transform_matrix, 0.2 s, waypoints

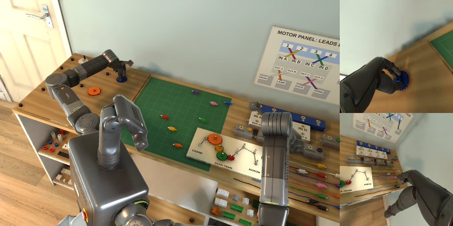R 565 -215 324, 0 0 -100, 100 0 0, 96, tips 15 -12 123, 21 106 124, 4 106 125, -13 107 122, -28 104 102. L 374 729 34, 0 0 -100, -62 -79 0, 17, tips 15 -31 125, 24 -62 126, 6 -62 126, -10 -40 66, -21 -39 59. Base. Camera -47 -501 1058, 37 59 -72, 87 -49 4
right matrix: 0.001 1.000 -0.003 0.565 1.000 -0.001 0.000 -0.215 0.000 -0.003 -1.000 0.324; gripper: 0.096; thumb: 0.015 -0.012 0.123; index: 0.021 0.106 0.124; middle: 0.004 0.106 0.125; ring: -0.013 0.107 0.122; little: -0.028 0.104 0.102
left matrix: 0.787 -0.616 0.000 0.374 -0.616 -0.787 0.003 0.729 -0.002 -0.002 -1.000 0.034; gripper: 0.017; thumb: 0.015 -0.031 0.125; index: 0.024 -0.062 0.126; middle: 0.006 -0.062 0.126; ring: -0.010 -0.040 0.066; little: -0.021 -0.039 0.059
base: 0.000 0.000 0.000

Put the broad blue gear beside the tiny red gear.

right matrix: 0.001 1.000 -0.003 0.565 1.000 -0.001 0.002 -0.215 0.002 -0.003 -1.000 0.324
left matrix: 0.787 -0.616 0.000 0.374 -0.616 -0.787 0.003 0.729 -0.002 -0.003 -1.000 0.029; gripper: 0.009; thumb: 0.015 -0.036 0.124; index: 0.024 -0.059 0.125; middle: 0.006 -0.059 0.125; ring: -0.010 -0.040 0.065; little: -0.021 -0.039 0.058
